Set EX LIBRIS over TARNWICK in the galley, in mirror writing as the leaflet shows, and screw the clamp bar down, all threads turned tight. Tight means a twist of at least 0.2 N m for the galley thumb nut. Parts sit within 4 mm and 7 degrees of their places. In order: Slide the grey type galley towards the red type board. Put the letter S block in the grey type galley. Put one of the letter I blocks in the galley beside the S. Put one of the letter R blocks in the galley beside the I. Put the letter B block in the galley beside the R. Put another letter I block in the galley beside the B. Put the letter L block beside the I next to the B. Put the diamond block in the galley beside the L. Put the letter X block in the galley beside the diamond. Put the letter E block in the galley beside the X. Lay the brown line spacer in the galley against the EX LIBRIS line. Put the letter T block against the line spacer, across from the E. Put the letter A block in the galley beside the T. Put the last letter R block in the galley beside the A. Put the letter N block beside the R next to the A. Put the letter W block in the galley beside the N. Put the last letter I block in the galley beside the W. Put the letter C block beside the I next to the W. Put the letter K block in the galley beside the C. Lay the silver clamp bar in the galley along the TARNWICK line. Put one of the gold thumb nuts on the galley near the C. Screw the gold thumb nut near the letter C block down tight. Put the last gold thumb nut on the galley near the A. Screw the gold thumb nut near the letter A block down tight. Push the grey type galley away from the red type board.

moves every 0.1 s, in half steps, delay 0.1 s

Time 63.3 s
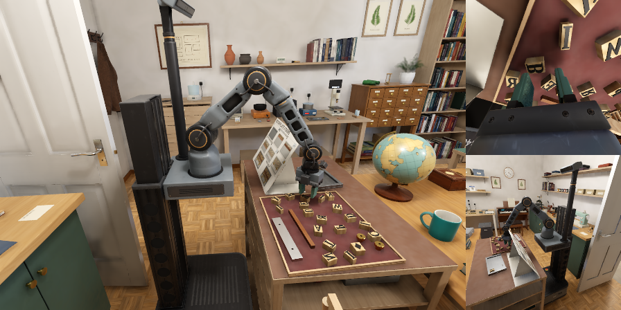C522 R572632449500600501571500430040e523515462

R388500447498534500500
R396500458498532502500
R412500470500528502500
R434500480500520502500
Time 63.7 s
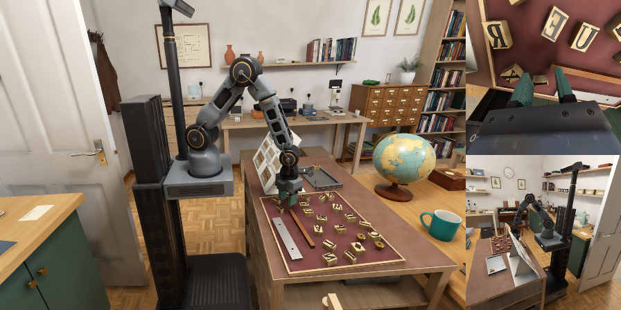C522 R548632438501600500551500414040e512508455

R454502489500512502500
R477504496498506500500
R494506499
hold
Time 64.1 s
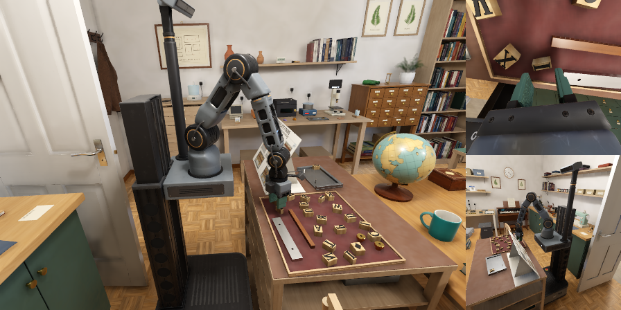C522 R540632436501600500543499410040e508505452

hold
hold
R498510498
R498520498
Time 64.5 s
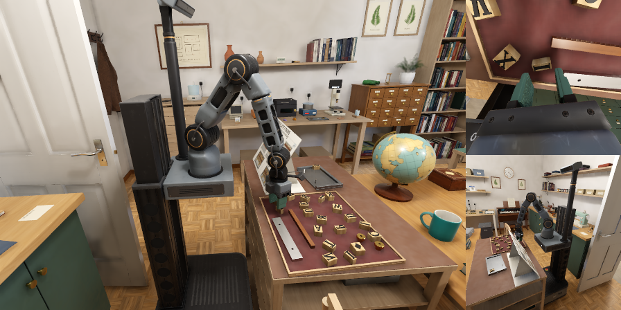C522 R540633436500600500543499410040e509506452

R500524500
R500524500
R500518500
R500510500
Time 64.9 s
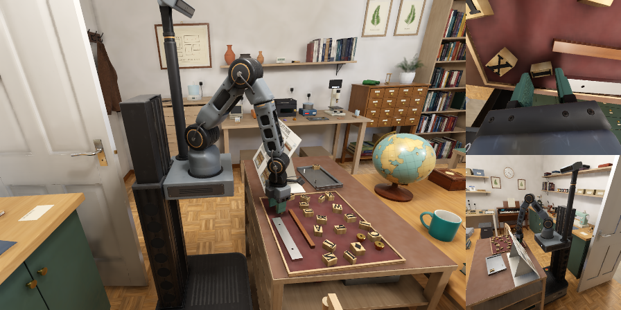C522 R539638436500600500543500410040e512509450

hold
R500500500
R500500500500500500487
hold
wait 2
